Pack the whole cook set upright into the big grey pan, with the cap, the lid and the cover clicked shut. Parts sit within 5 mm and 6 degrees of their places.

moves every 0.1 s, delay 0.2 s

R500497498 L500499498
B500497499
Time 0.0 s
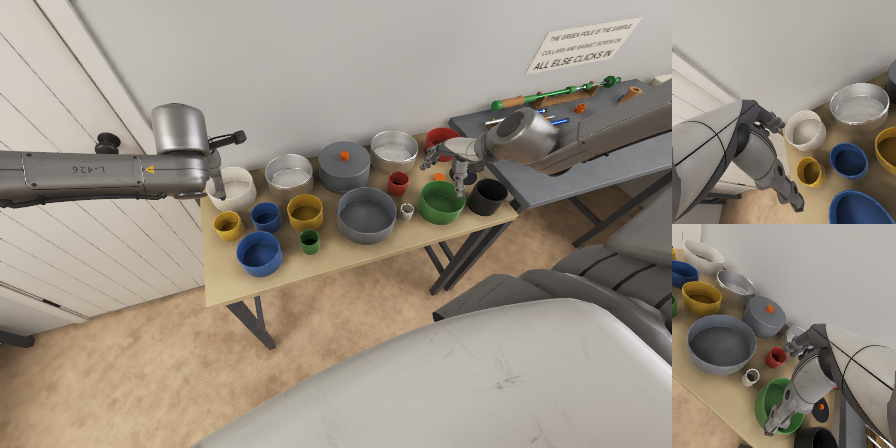C555 R570629374500600500454500589104t509490633i525612635m507613635r489613631e626514312 L431620369500600500546500411104t509510633i525388635m506387635r489387631e382540285

B500490496
R502498498 B501480492
B501470488
B501462485
B501455482
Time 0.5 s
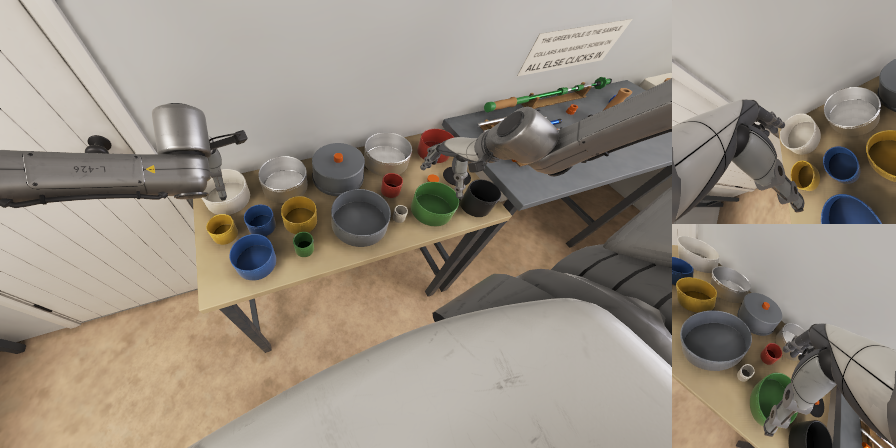C555 R571628375500600500454500589104t509490633i525612635m507613635r489613631e626514313 L432620369500600500546500411104t509510633i525388635m506387635r489387631e383540284

B501449480
B501446478
B500445477
B500444477
B501446479
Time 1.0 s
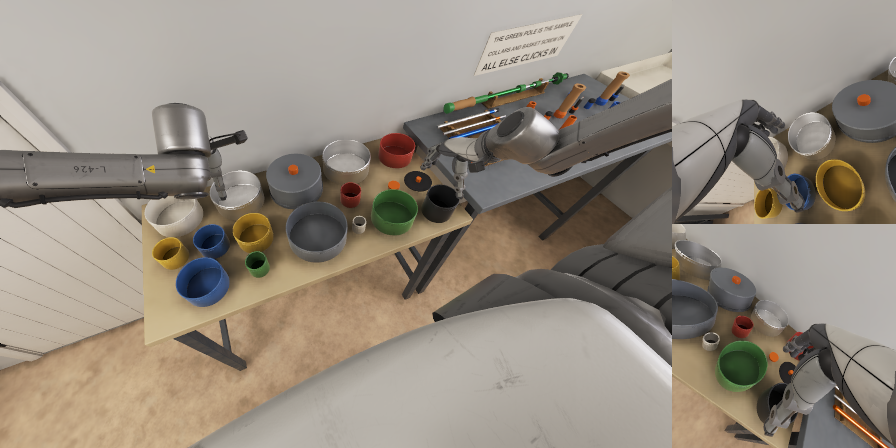C555 R571629374500600500454500589104t509490633i525612635m507613635r489613631e622514311 L431620369500600500546500411104t509510633i525388635m506387635r489387631e379540282

B501451481
B501457482
B501464485
B501472489
B500482493
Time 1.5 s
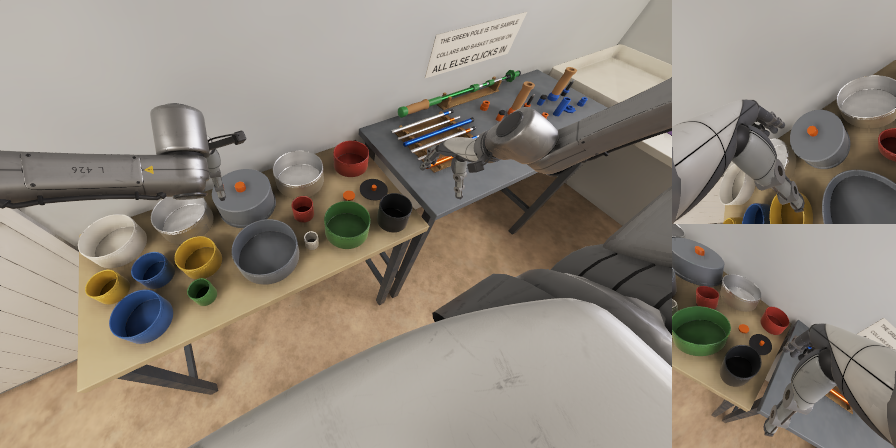C556 R570629374500600499454500589104t509490633i525612635m507613635r489613631e622514311 L430619368500600500546500411104t509510633i525388635m507387635r489387631e379540282

B500492496
R499496496
L497499498
hold
hold
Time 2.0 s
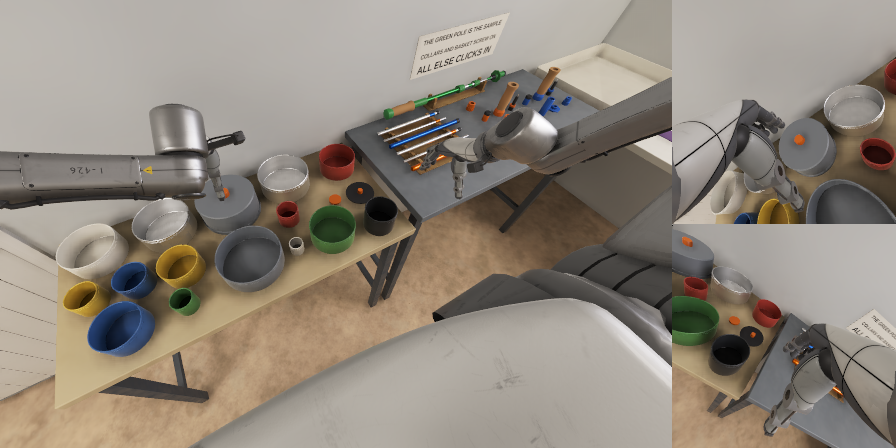C555 R570629374500600500454500589104t509490633i525612635m507613635r489613631e625514312 L430619368500600500546500411104t509510633i525388635m506387635r489387631e382540284

hold
hold
hold
hold
hold
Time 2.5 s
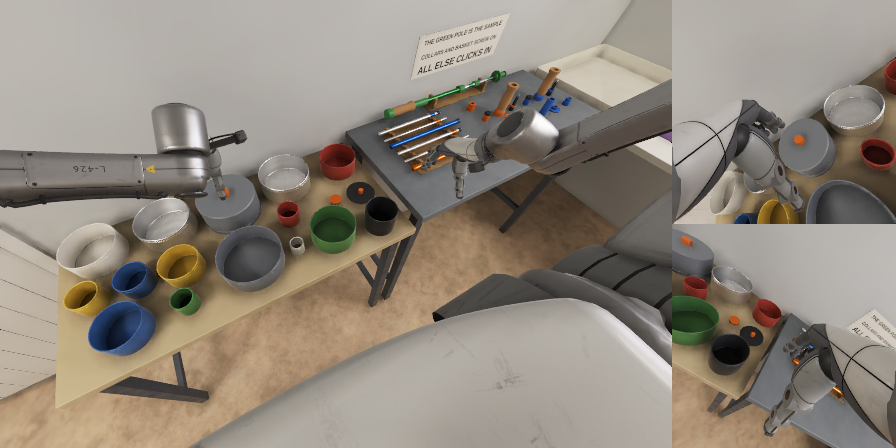C555 R570629374500600500454500589104t509490633i525612635m507613635r489613631e625514312 L431619369500600500546500411104t509510633i525388635m506387635r489387631e382540285

hold
hold
R501497498e499500500 L501498499e501502501
Re497499499 Le501503501
Re496499498 L499498498e501503500
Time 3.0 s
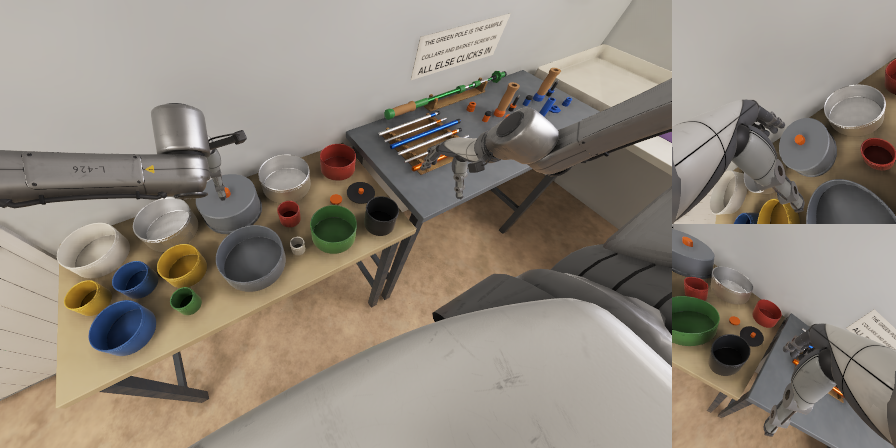C555 R571629374500600500454500589104t509490633i525612635m507613635r489613631e626514312 L431619369500600500546500411104t509510633i525388635m506387635r489387631e382540285

Re495499498 Le500504500
Re495499497 Le500505500
R501497497e495501495 Le501506500
R501497498e495502494 Le501507500
Re495503493 Le501508499
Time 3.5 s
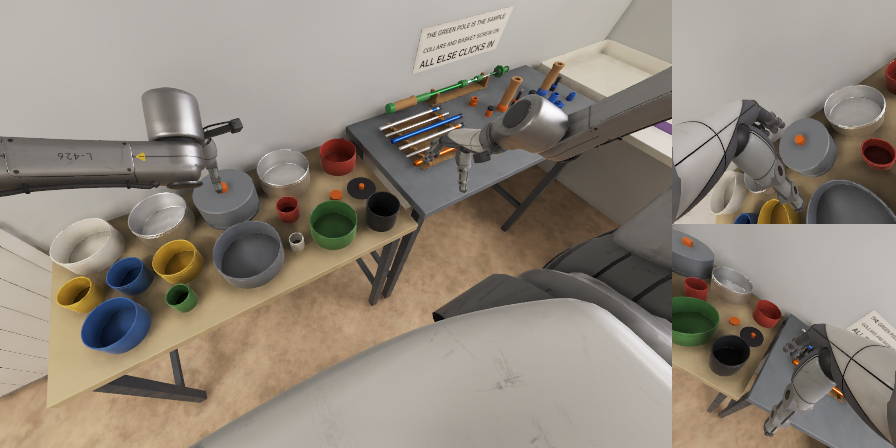C555 R570622374500600500454500589104t509490633i525612635m507613635r489613631e624507311 L431612369500600500546500411104t509510633i525388635m506387635r489387631e382535284

Re495505492 Le501508499
Re496506491 Le501508499
Re496507491 Le501508499
Re496507491 Le502508499
Re496508492 Le502508499
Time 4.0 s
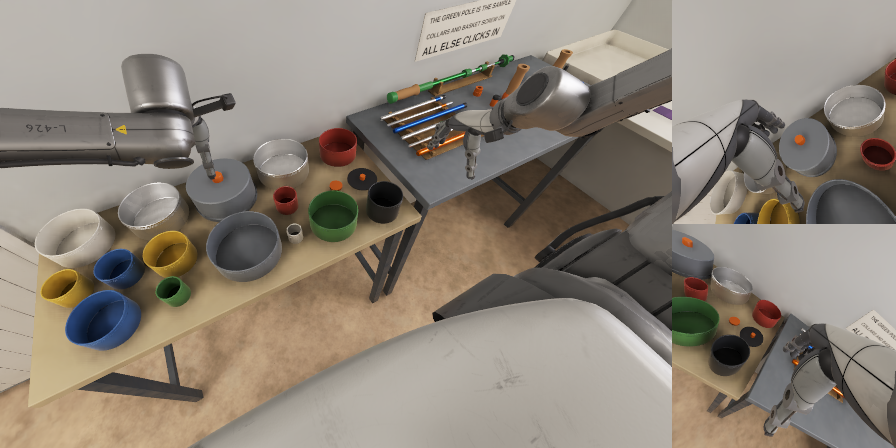C555 R570610374500600500454500589104t509490633i525612635m507613635r489613631e621497306 L431601369500600500546500411104t509510633i525388635m506387635r489387631e382528283

R500499498e497508492 Le502508499
Re497508493 Le502508499
Re498507495 Le502506500
Re498506496 L499500498e502506500
Re498506497 Le502505500
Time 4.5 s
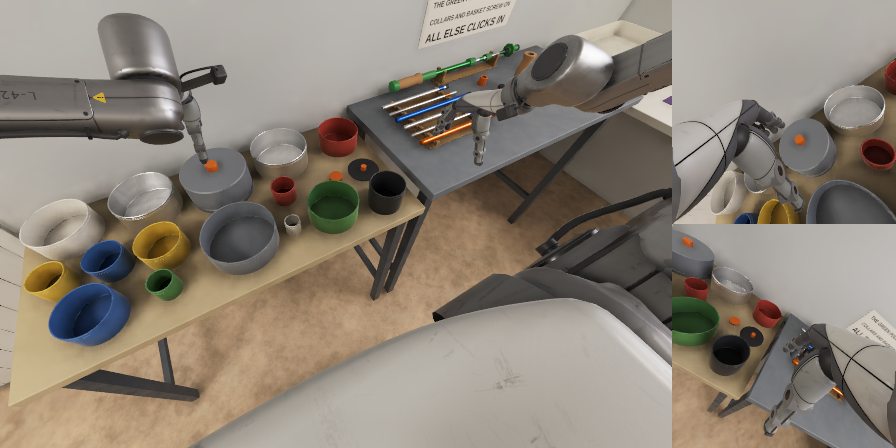C555 R571600374500600500454500589104t509490633i525612635m507613635r489613631e620491300 L431591369500600500546500411104t509510633i525388635m506387635r489387631e382521281

L500500499
hold
hold
hold
hold
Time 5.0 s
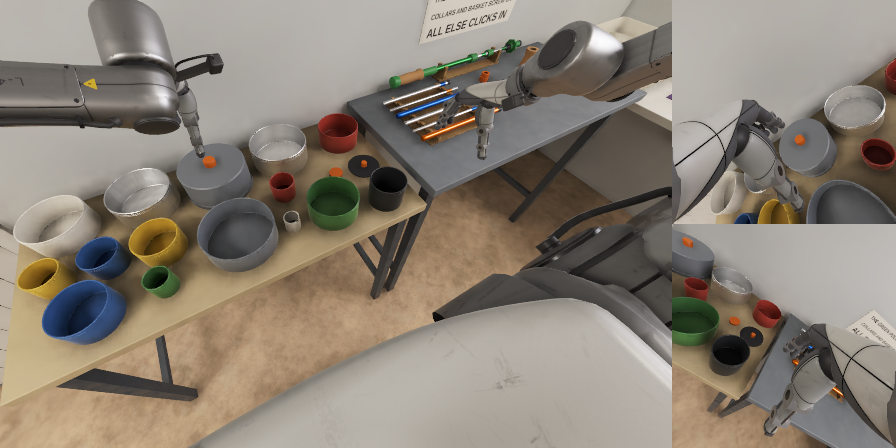C555 R571597374500600500454500589104t509490633i525612635m507613635r489613631e619489298 L431588369500600500546500411104t509510633i525388635m506387635r489387631e382519281

hold
R499499500501500501500
R495500504502499502500
R490499509504498503500
R485499515506497505500
R479498521509496507500
R475498525511496508500
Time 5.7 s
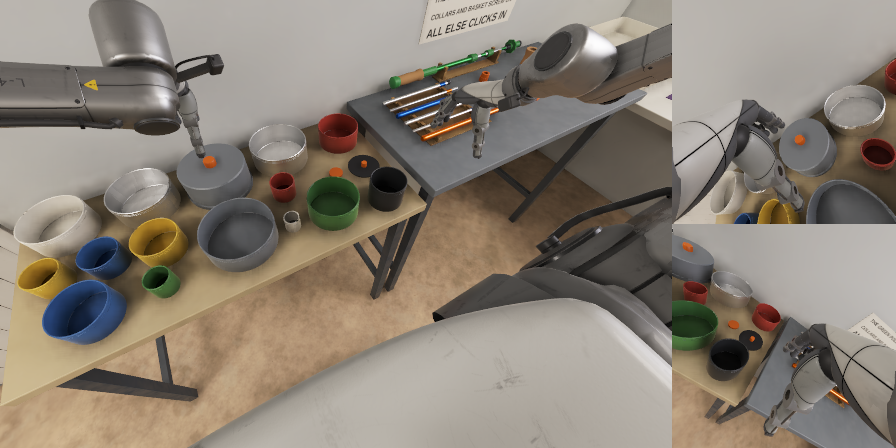C555 R568597377497600503452496588104t509490633i525612635m507613635r489613631e621492299 L431588369500600500546500411104t509510633i525388635m506387635r489387631e382520281

R472497529512497508500e515543517
R469497531512497508500e513550520
R466499532512498508500e510557524
R462499533513499507500e506563527
R458501532511499506500e497565531
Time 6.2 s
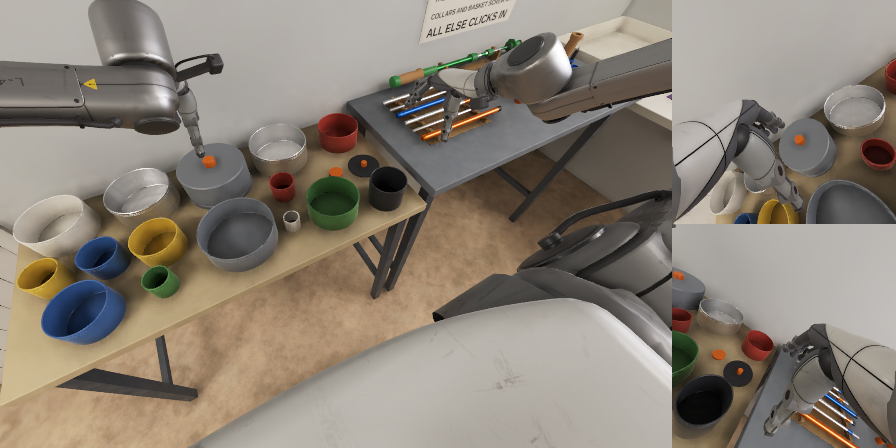C555 R553596393482596520448473581104t509490633i525612635m507613635r489613631e628512307 L431587369500600500546500411104t509510633i525388635m506387635r489387631e382519281

R456503529509500505500e491566531
R452505526507500504500e482566533
R449507520505499502500e474563533
R445509513503497500500e468560531
R442510507501496499500e462557529
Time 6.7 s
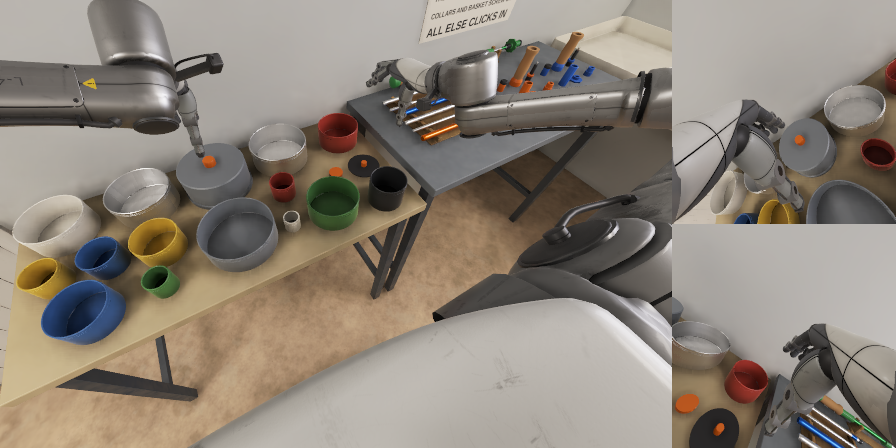C555 R531597411472589536451455574104t509490633i525612635m507613635r489613631e626545322 L431587369500600500546500411104t509510633i525388635m506387635r489387631e382519281

R440510501499494498500e457551527
R440510494498492497500e455543524
R442508489498491497500e456536520
R447505486499491497500e458530516
R453504484499491497500e462523513
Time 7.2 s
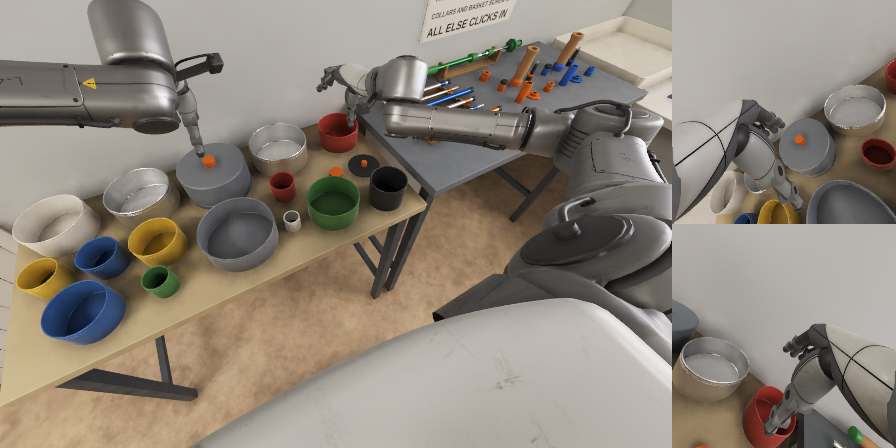C555 R499603415471590532443456569104t509490633i525612635m507613635r489613631e606572337 L431587369500600500546500411104t509510633i525388635m506387635r489387631e382519281

R461503484498491497500e468517510
R470501486499493498500e474513507
R480499490499495499500e482508505
R490498494e490504503 L500499498
Re495502501
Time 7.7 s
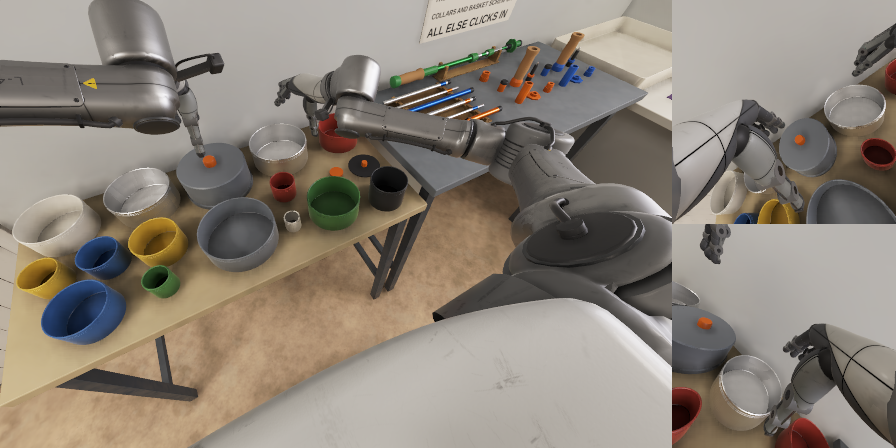C555 R476606408471593525430462560104t509490633i525612635m507613635r489613631e588583344 L431587369500600500546500411104t509510633i525388635m506387635r489387631e383519281

hold
hold
hold
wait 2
R500498498
hold
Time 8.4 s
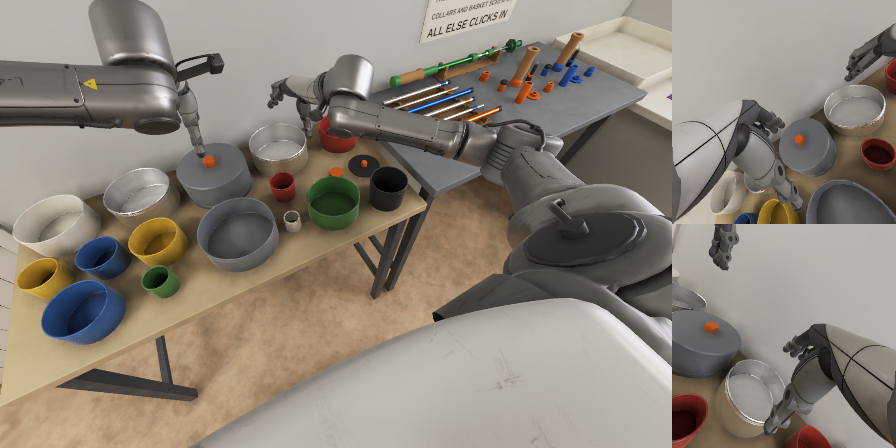C555 R473606407471593523429463559104t509490633i525612635m507613635r489613631e586584344 L431587369500600500546500411104t509510633i525388635m506387635r489387631e382519281

hold
R500506498t500501500i500499500m500499500r500499500 L492504496t500499500i500501500m500501500r500501500
R500516498t501504501i500496501m500495500r500496500 L484510494501501500500t501496501i500504501m500505500r500505500
R499525498t501507500i500493500m500492500r500492500 L475516492503504500500t501493501i500507501m500508500r500508500
R498530498t501509500i500491500m500490500r500490500 L468521490505507501500t502491500i500510500m500510500r500510500
R498532498501499499500t502510500i500490500m500490500r500489500 L462525487507509502500t502490500i500511500m500510500r500510500
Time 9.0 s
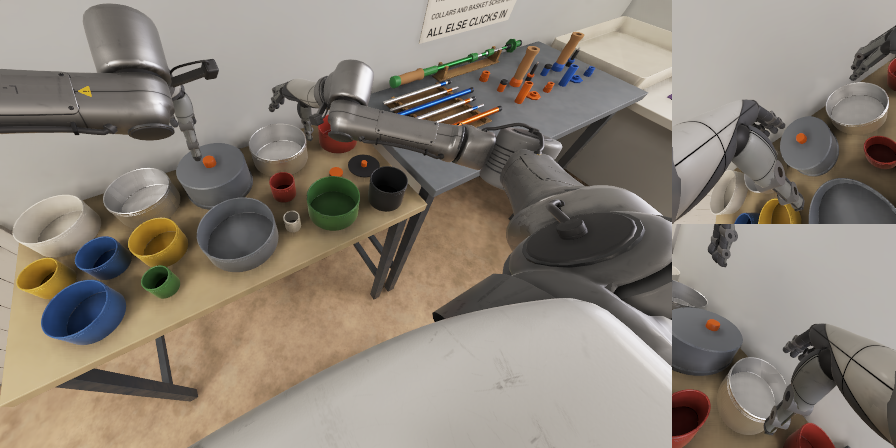C555 R473609406471593523429463559103t509492633i525610635m506611635r489612631e586586343 L428590368500600500546500411103t509508633i525389635m506389635r489388631e380521279

R500531498t502510500i500490500m500489500r500490500 L458528486509511502500t502490500i500509499m500511500r500510500e468526464
R500525498t502511500i500489500m500489500r500490500 L457529486510513502500t502490500i500509500m500511500r500511500
R500517498t502511500i500489500m500489500r500489500 L457529486510513502500t502490500i500510500m500511500r500511500
R500508499t502511500i500489500m500489500r500489500 L457530485510513501500t502490500i500511500m500511500r500511500
Rt502511500i500490500m500489500r500489500 L456530486510513501500t502490500i500511500m500511500r500511500
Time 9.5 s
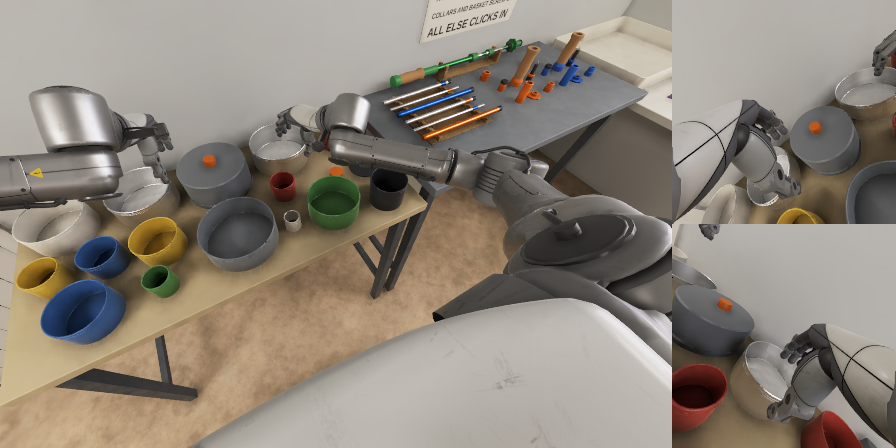C555 R473626406471593524428463558071t511507634i525594636m506594635r489595631e585595339 L408603363497599514528514405072t511493634i525405635m506406635r489405631e364533262

Rt502510501i500489500m500489500r500489500 L456530486510513502500t502490500i500511500m500511500r500511500e485536460
Rt501509501i500489500m500489500r500489500 L457529486510512502500t502491500i500511500m500511500r500511500e490538464
Rt501509500i500494500m500495500r500493500 L462526488508510501500t501491500m500505500r500505500e494536468
Rt501504500i500495500m500495500r500495500 L468523490506507500500t501492500i500505500m500505500r500505500e498533477
Rt501504500i500496500m500496500r500496500 L476517493504504500500t500498499i500503499r500504500
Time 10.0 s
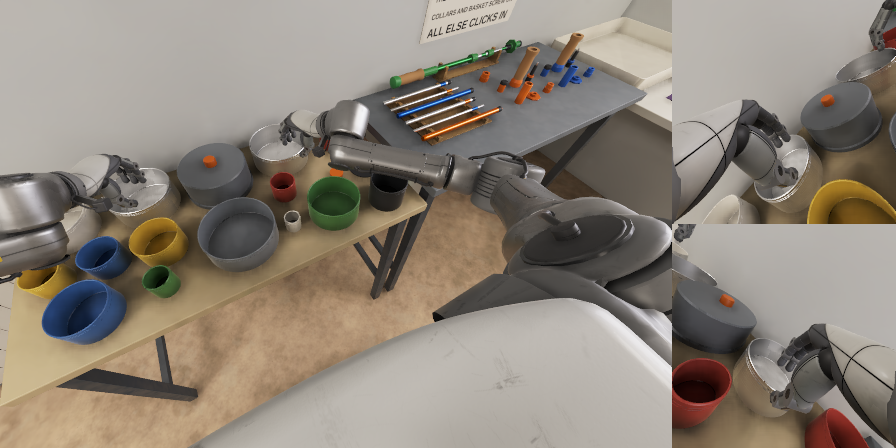C555 R473628407471593524428463558037t514523634i525577636m506577635r489577631e584597338 L384620357499595532503532405039t514478634i525423636m506423635r489423631e353552239

Rt500504499i500496499m500498499 L483511494t501486496i499511497m500507498
Rt501514497i499492498m500496499r500499500 L491505497t500500501i500502500m500502500
Rt500501500i500499500m501500500 Lt500498500i500500501m500501500
Rt500505499i500497500m500498500 Lt500488497i500505499m500504499
Rt499494501i501504501m500501500 Lt499500500i500499500m500499500
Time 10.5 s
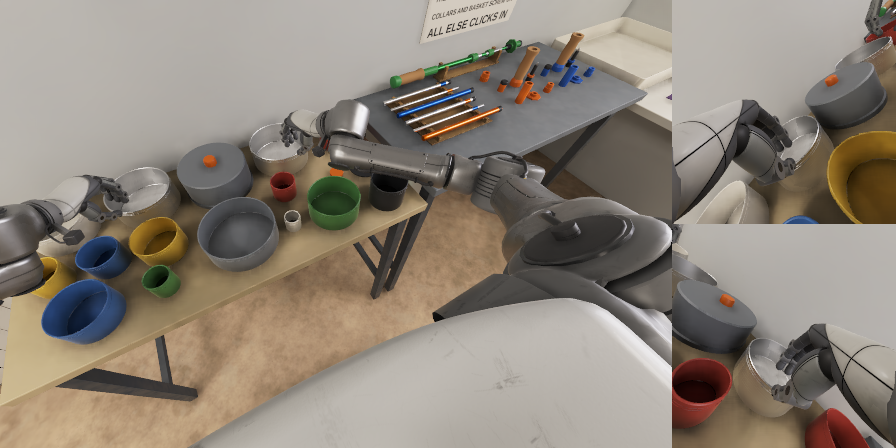C555 R474628407472593524428463558021t516533633i524569635m506571635r489571631e584597339 L372628353502593537496537407017t516465632i524434634m506431634r489429631e353563230

Lt499504502i500497501
hold
Ri500501500m500500501 L502498499t499504501
hold
L501498499
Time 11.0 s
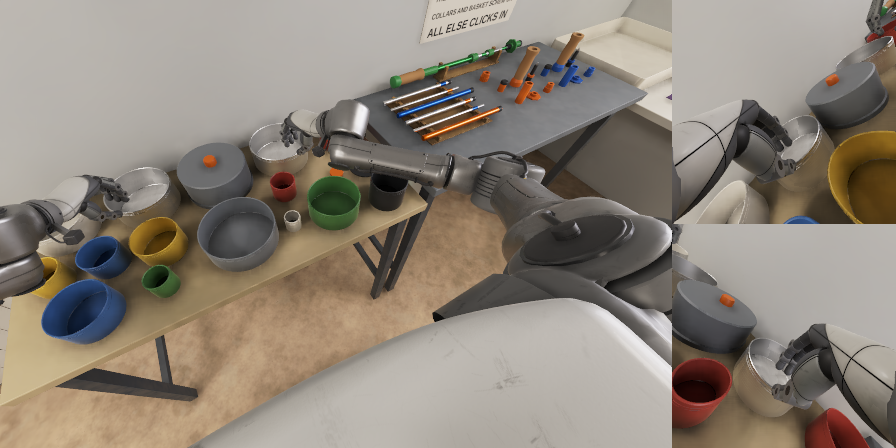C555 R473628407472593524428463558023t515531634i525571635m507571635r489571631e584597338 L372628354502593537497538407023t515468634i524430636m506430635r489429631e353563230

hold
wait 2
R501506499 L501506499
R501513499 L501513499
R501518499500501501500 L501518499
R500519499 L501519500500501501500
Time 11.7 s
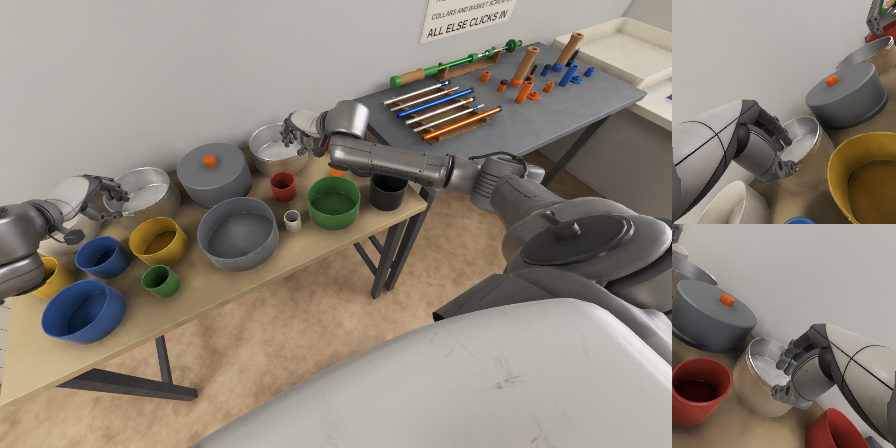C555 R473629407471593524428463558024t515531634i525571635m507571636r489571631e584597338 L373629354502593537497537407024t515469634i524430636m506429635r489429631e353563230

R501514499 L501516499
R501509499 L501509499
L501504499
hold
hold
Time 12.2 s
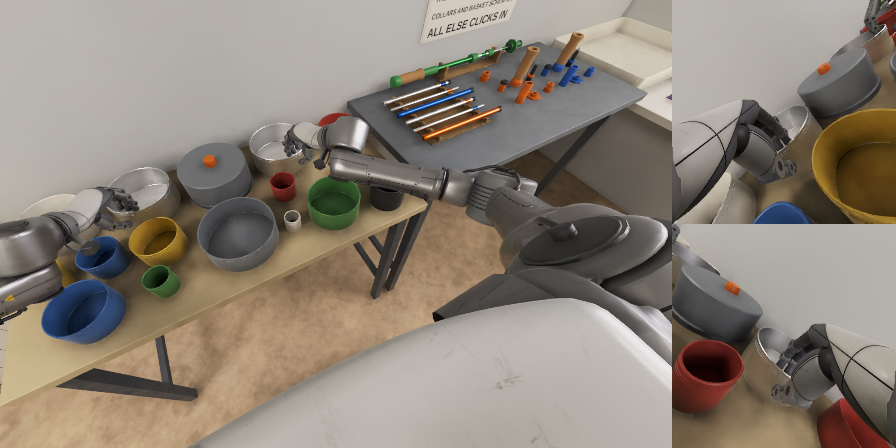C555 R474638407471593524429462559024t515531634i525571635m507571636r489571631e583603335 L373638354501593537495537407024t515469634i524430636m506429635r489429631e355572230

Rt500501500i500499500m500497499r500498500 Lt500498500i500503500m500501501r500502500
Rt501504500i500495500m500494499r500495500 Lt501494500i500506500m500504501r500505500
Rm500495500r500495500 Li500506500m500505500r500505500
Rt501504500i500495500m500496500r500495500 Lt501495500i500506500m500506500r500505500
Rt500503500i500495500m500496500r500495500 Lt501496500i500506500m500506500r500505500
Rt500503500i500495500m500495500r500495500 Lt501496500i500507500m500506500r500505500
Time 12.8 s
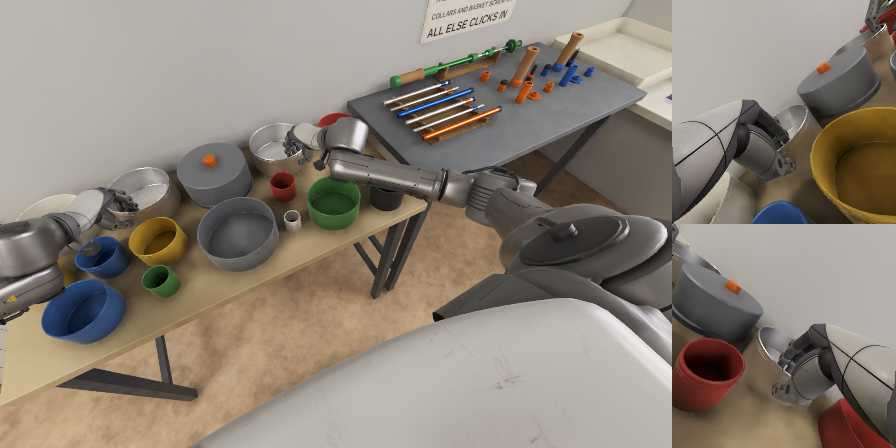C555 R474638407471593524429462559017t516534634i525567635m507566635r489567631e583603335 L373638354501593537495537407015t516465634i525435636m506433636r489433631e355572230

Rt500503500i500495500m500495500r500495500 Lt501496500i500507499m500506499r500505500
Rt500503500i500495500m500495500r500495500 Lt501496500i500502499m500506499r500505500
Rt500503501i500494500m500495500r500494500 Lt500499500i500503499m500501500r500506500
Rt500503501i500495500m500496500 Lt501492497i499506498m500501499r500507500
Rt500501500i499498499m500500499r500498499 Lt501485494i498511496m500502498r500503499
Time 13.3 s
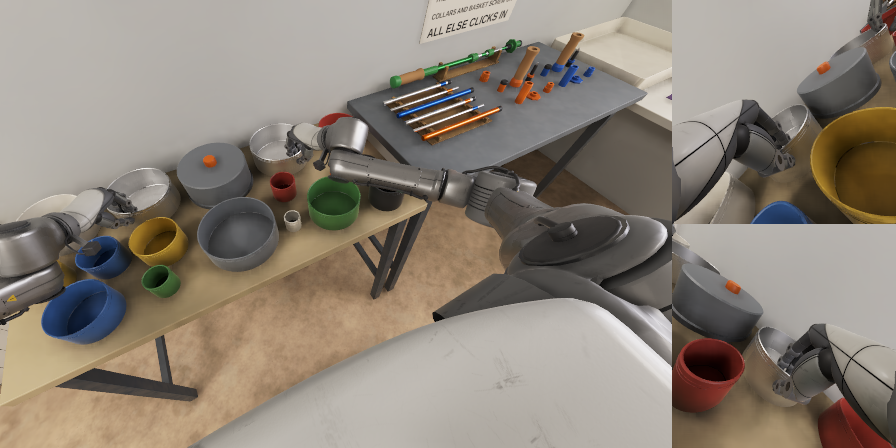C555 R474638407471593524429462559005t517538634i525560636m507559635r489560632e583603335 L373638354501593537496537407002t517460635i525442636m506442635r489440632e355572230

Rt501509497i498495498m500499499r500497499 L500499499t501484494r500504498
Rt502517493i498491496m500497498r500496498 Lt501485495i498509497m500502499r500505498
Rt502521491i498489495m499495498 Lt501486495r500504498
Rt502520492i498489495 Lt501486495
Rt502520492i497488495m499495498 Lt501486495r500504498
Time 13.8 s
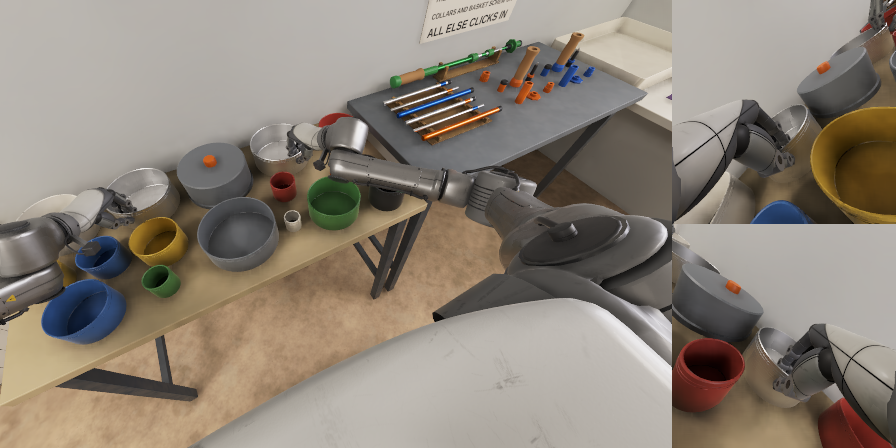C555 R474638407471593524428462559000t517540634i525557636m507556634r489558632e583603335 L373638354501593537495537407000t517459634i525443636m506444634r489443632e355572230

Rt502520492m500495498 Lt501486495
R501494499t502520493 Lt501486495
R501489499t501520493 Lt501486495
R500480499t501520493 Lt501486495
R500470498t501520492i499487495 Lt501486495
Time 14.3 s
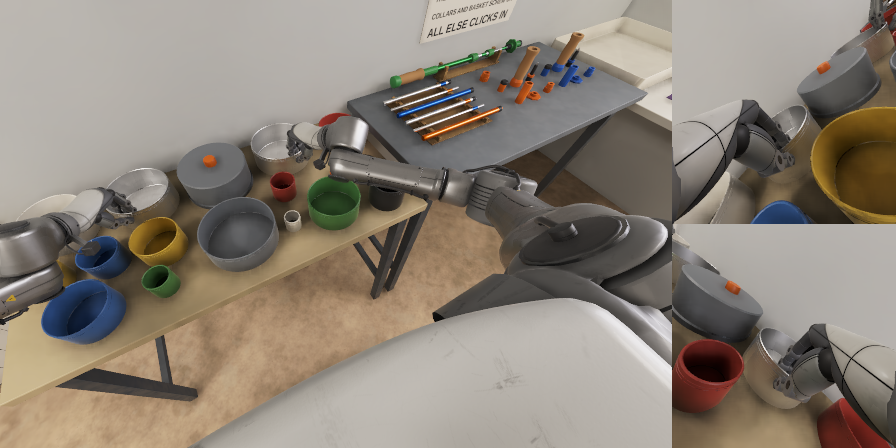C555 R474637407471593524428462559000t517541634i524557635m506555635r489557632e583602335 L373638354501593537496537407000t517459634i524443636m506444634r488443632e355572230

R500460495t501520492 Lt501486495
R499453491t501520492e505475514 Lt501486495
R499450486500499500500t501520492e506473514 Lt501486495
R498451480500497500500t501520492i497488495e505473513 Lt501486495
R495456471499493499500t501520492e505473512 Lt501486495m500501500
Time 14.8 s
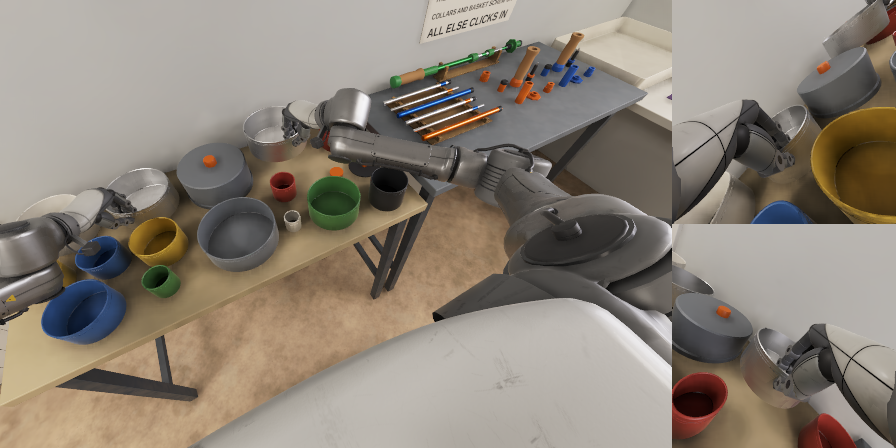C555 R473618404471593524428462559000t517541634i526557636m506555635r489558632e586594340 L373638354501593537496537407000t517459634i524443636m506444634r488443632e355572230

R494462463499490498500t501520492 Lt500486495
R493472457499487497500t501520492 Lt500486495
R492482452498485497500t501520492 Lt500486495
R491492449498483496500t501520492 Lt500486495
R491500448498482496500t501520492r500495498 Lt500486495
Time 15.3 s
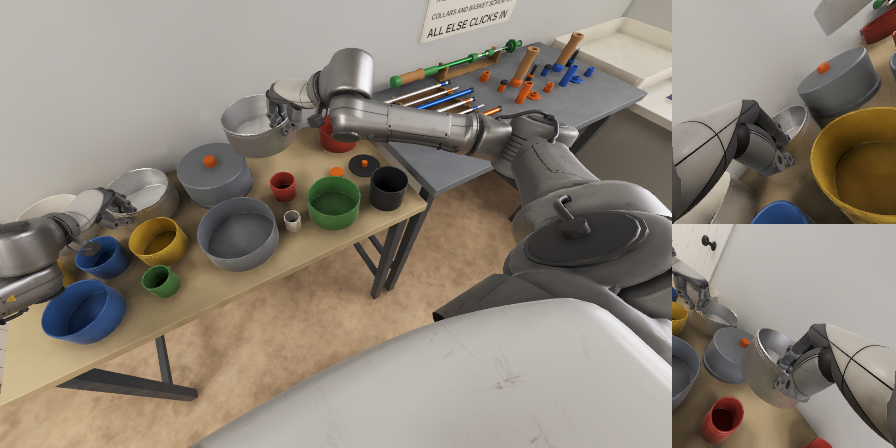C555 R470598385471594518418466546000t517541634i526557636m506555635r489558632e590580345 L373638354501593537496537407000t517459634i524443636m507444634r488443632e355572230

R491506449498482496500t501520492 Lt500486495
R491512449498483497500t501520492 Lt500486495
R491516451498484497500t501520492 Lt500486495
R492519453498486497500t500520492 Lt500486495
R493519461498490498500t500520492 Lt500486495
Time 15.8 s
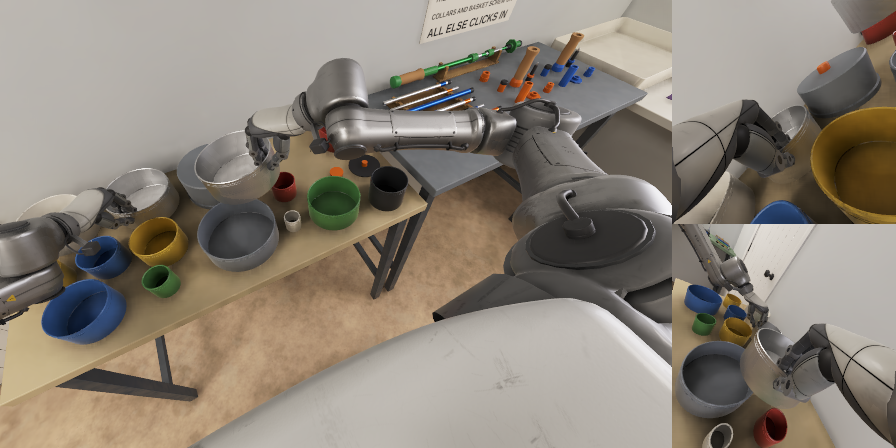C555 R465601357475597507405474519000t517541634i526557636m506555635r489558632e589575347 L373638354501593537496537407000t517459634i524443636m507444634r488443632e355572231

R495517470499494499500t500520492 Lt500486495
R497513480t500520492 Lt500486495
R499510488500499501500t500520492 Lt500486495
R500505494t500520492 Lt500486495
Rt500520492 Lt500486495
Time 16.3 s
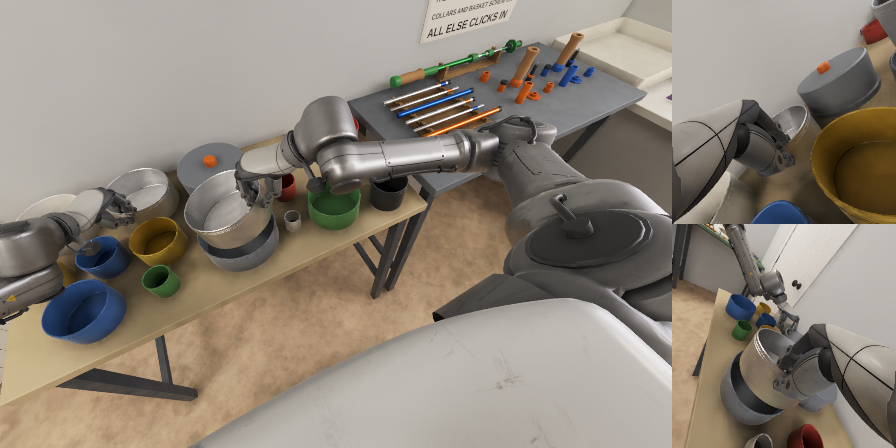C555 R462611341478597502403478507000t517540634i526557636m506555635r489558632e584582347 L373638354501593537496537407000t517459634i524443636m507444634r488443632e355572231

Rt500520492 Lt500486495
Rt500520492 Lt500486495r500504498
Rt500520492 Lt500486495
Rt500520492 Lt500486495
R501499500t500520492 Lt499486495
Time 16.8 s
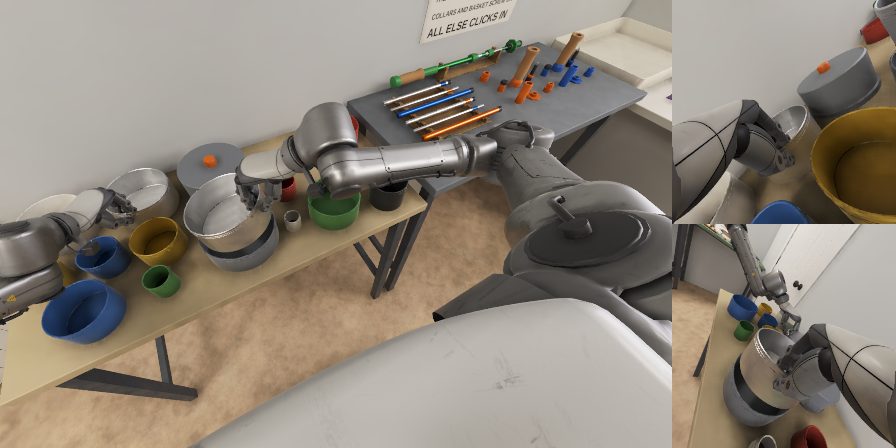C555 R461612340477597502403477507000t517540634i526557636m506555635r489558632e584584346 L373638354501593537496537407000t517459634i524443636m507444634r488443632e355572231

Rt500520492m500495497 Lt499486495
Rt500520492 Lt499486495
R501499499t500520492 Lt499486495
Rt500520493 Lt499486495
Rt500520493 Lt499486495
R501502499500500502500t500520493 Lt499486495
R500507500500500504500t500520492 Lt499486495
R500512500500500504500t500520492 Lt499486495
